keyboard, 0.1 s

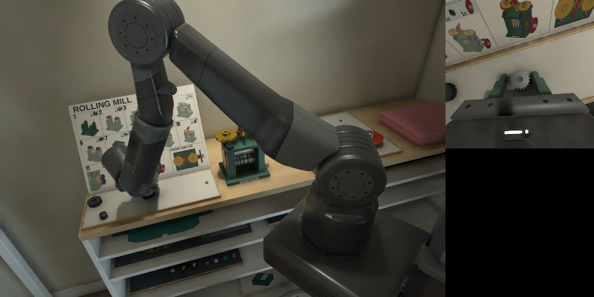R -295 601 692, -2 87 50, 100 0 4, 53. Camera 629, -5 55 83, 100 9 0

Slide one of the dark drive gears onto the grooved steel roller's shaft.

> f1 x40
